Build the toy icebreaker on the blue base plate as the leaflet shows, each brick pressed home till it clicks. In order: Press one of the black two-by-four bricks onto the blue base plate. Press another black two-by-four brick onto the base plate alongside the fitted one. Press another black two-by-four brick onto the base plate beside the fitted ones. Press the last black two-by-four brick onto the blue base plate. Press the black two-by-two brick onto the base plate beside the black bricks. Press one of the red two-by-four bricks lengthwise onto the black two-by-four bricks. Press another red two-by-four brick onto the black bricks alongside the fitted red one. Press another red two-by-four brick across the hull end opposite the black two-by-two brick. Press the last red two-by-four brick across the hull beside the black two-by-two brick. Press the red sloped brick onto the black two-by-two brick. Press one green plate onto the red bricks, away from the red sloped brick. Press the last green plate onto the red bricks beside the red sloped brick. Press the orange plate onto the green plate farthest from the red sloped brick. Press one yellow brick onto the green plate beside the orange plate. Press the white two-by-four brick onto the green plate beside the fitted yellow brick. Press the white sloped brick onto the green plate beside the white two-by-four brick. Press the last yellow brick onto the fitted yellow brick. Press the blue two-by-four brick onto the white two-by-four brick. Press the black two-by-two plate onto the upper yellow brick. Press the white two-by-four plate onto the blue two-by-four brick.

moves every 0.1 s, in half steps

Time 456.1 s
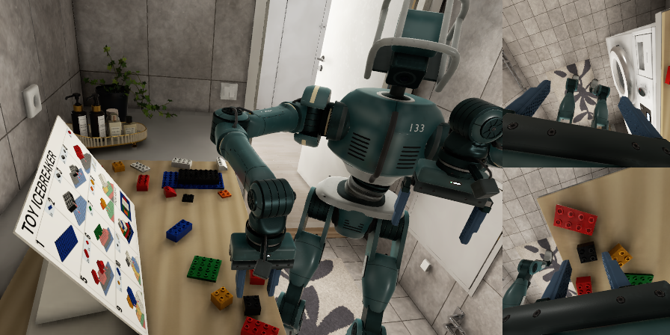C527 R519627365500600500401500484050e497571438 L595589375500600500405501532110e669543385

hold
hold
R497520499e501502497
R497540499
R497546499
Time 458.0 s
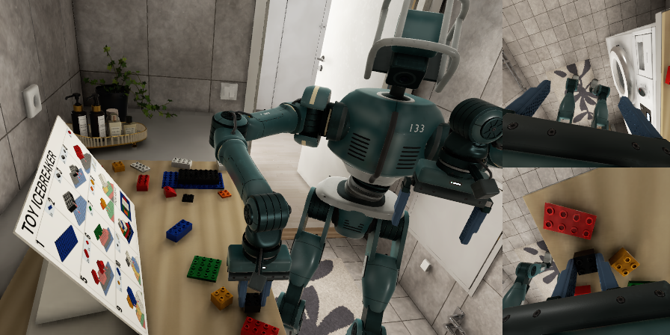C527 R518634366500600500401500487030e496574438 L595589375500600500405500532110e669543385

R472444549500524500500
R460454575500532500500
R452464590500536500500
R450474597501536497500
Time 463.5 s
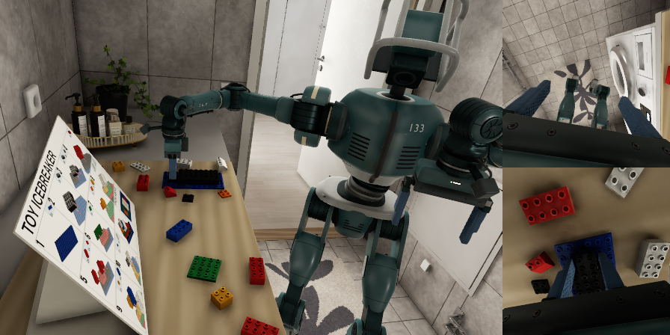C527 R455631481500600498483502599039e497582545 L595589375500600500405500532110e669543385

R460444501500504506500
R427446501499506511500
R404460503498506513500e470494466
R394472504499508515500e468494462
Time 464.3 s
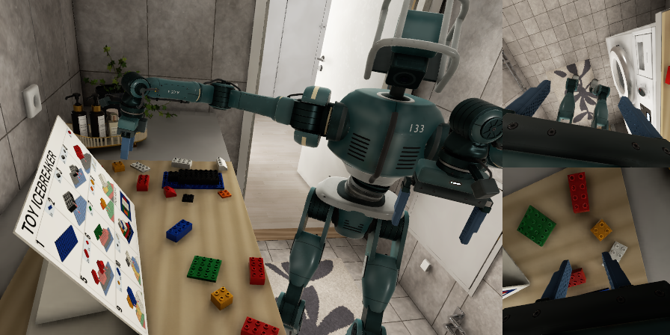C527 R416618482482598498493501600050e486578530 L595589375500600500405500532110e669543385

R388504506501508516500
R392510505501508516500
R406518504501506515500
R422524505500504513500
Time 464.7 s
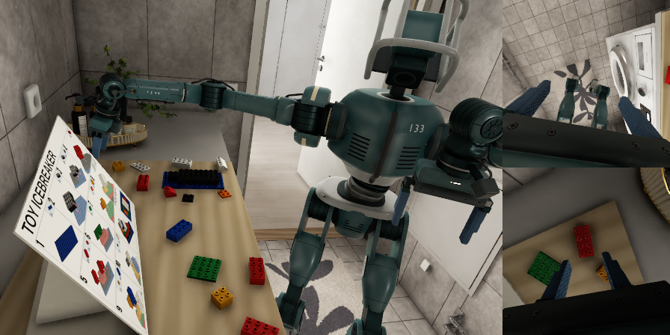C527 R395621482473596499498501600050e479575516 L595589375500600500405500532110e669543385

R446530503501504510500
R467530503503504508500
R484520503
R494508502
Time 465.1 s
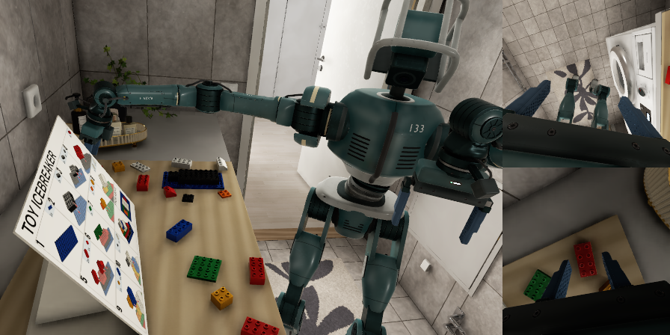C527 R389626483470595500500500600050e477575509 L595589375500600500405500532110e669543385

hold
hold
R501522496
R499544492
R500550494
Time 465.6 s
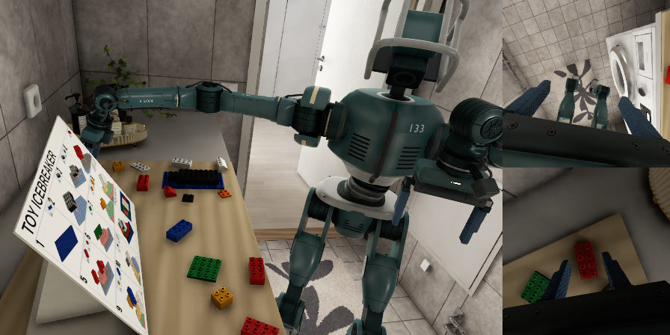C527 R389630482469595500500500600050e477575508 L595589375500600500405500532110e669543385

R499538498498500501500
R501520502
hold
hold
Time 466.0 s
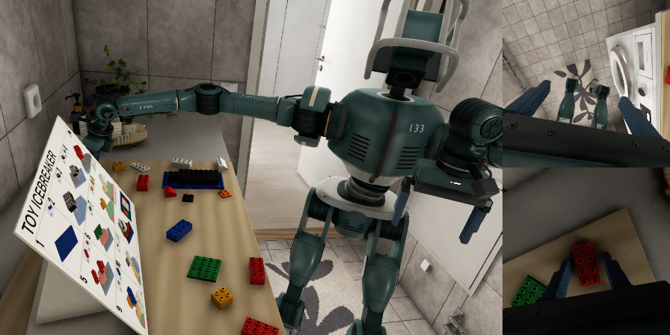C527 R389635482469595500500500600050e477576508 L595589375500600500405500532110e669543385

R499500498500500500472
hold
R500500500
hold
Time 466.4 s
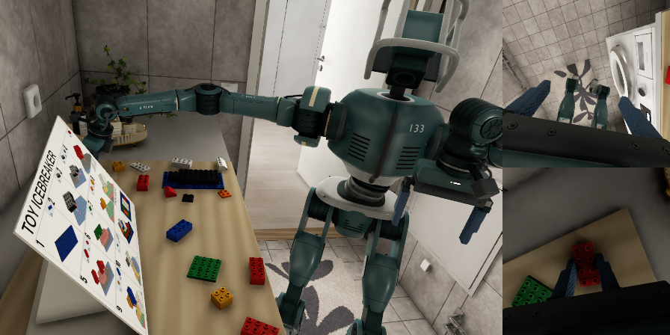C527 R389635481469595500500500600032e477576508 L595589375500600500405500532110e669543385

hold
hold
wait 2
R511478501
R527458499500498500500
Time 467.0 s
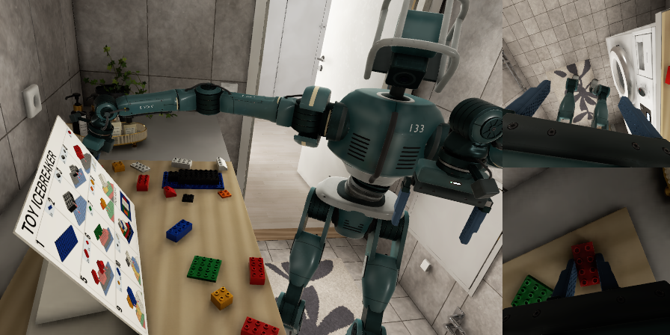C527 R390635482469595500500500600030e477576509 L595589375500600500405501532110e669543385

R554452503500496500500
R578458506500494500500
R595464506500494500500e544510593
R603470506499494498500e547518583
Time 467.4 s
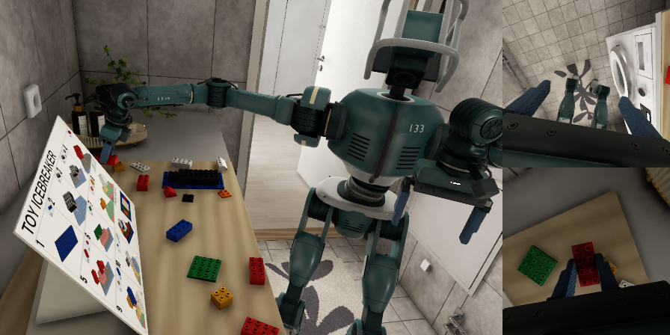C527 R405625483468595499496500600030e484576527 L595589375500600500405501532110e669543385

R605478505
R607484504499494498500
R609490506501494497500
R609492506501494496500e551508557
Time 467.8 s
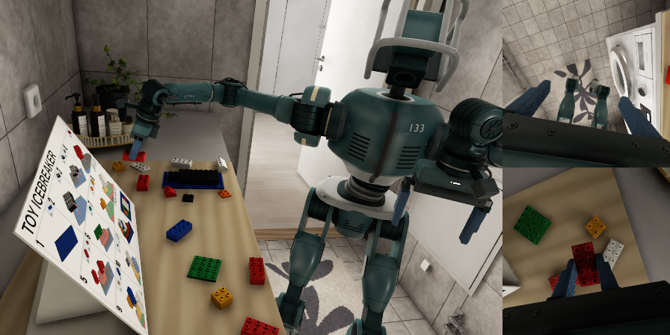C527 R426621484468595498493500600030e494578542 L595589375500600500405501532110e669543385

R609494506499494496500e551510551
R608496506499494498500e551510546
R608500506499494498500e552508542
R608504506499494498500e553508537
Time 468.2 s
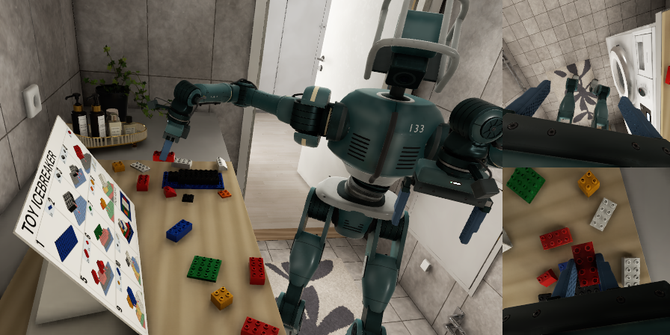C527 R449620486468595496489500599030e505580552 L595589375500600500405501532110e669543385

R602508504499494496500e552510535
R594512504501494496500e545508527
R579518503501494497500e542506526
R562524502e537508521
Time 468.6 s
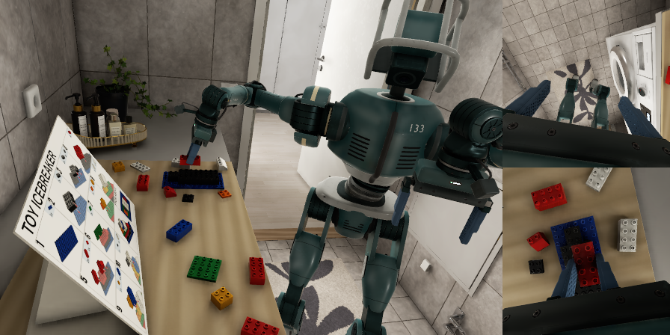C527 R468622488469595495485500599030e515582559 L595589375500600500405501532110e669543385

R539526502499498498500e526502515
R520526502e515502508
R506518500
hold
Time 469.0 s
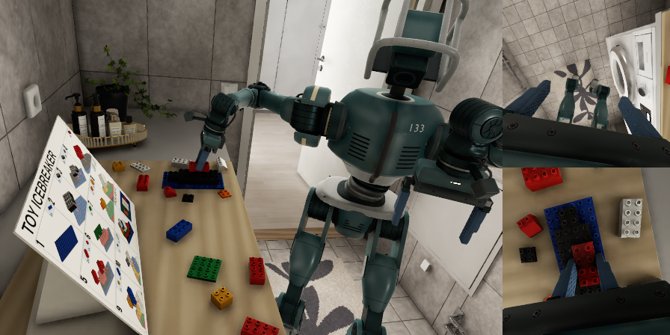C527 R474627488470595494484501599030e518582561 L595589375500600500405500532110e669543385

R500500500
hold
hold
R501504502
R499510503500498500500
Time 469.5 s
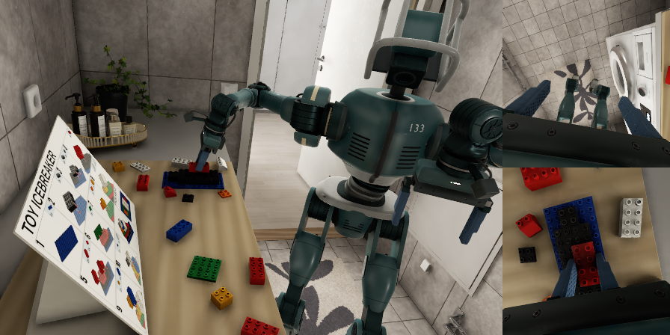C527 R474627488470595494484501599030e519582561 L595589375500600500405500532110e669543385

R499510503
R498508501
R500512500
R500518500
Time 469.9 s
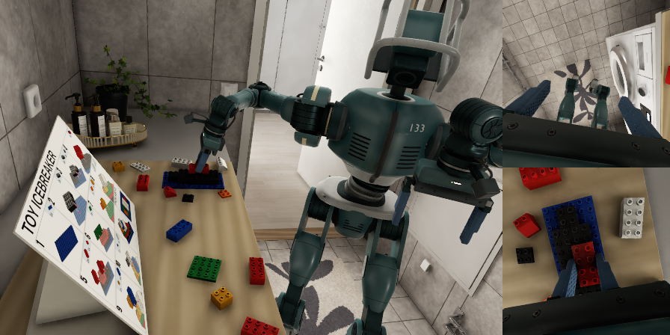C527 R473628488469595494483501599030e519582561 L595589375500600500405500532110e669543385

R497524499501500497500
R497530499
R497528499501500496500
hold
hold
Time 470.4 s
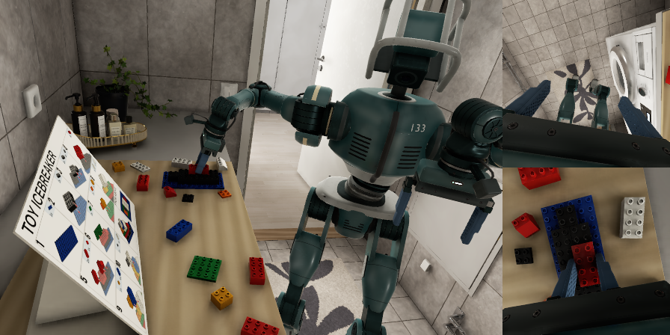C527 R473629488469595494483500599030e519582561 L596589375500600500405500532110e669543385

R500514500
R500504500
R500500500501500497500e497506499
R500500500499500498510
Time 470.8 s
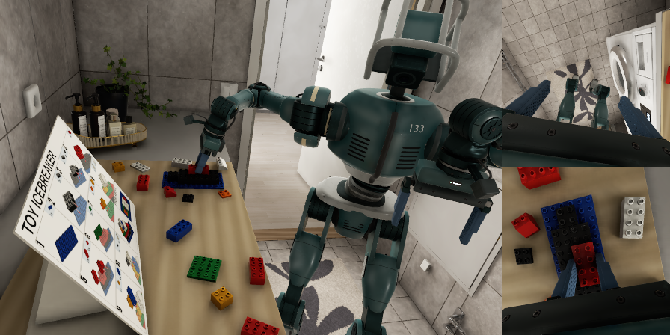C527 R473629488470595494483500599030e519582561 L595589375500600500405501532110e669543385

R502500499499500498509
hold
R500500500
R498496501
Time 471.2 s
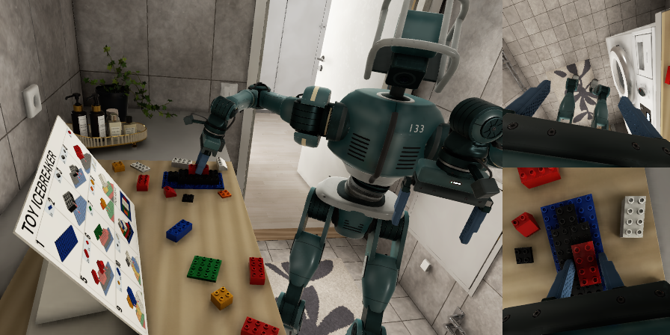C527 R473629488470595494483501599039e519583561 L595589375500600500405500532110e669543385

R497474499
R490452495501500497540
R462448481503500491540
R430458467503498482539e413486449
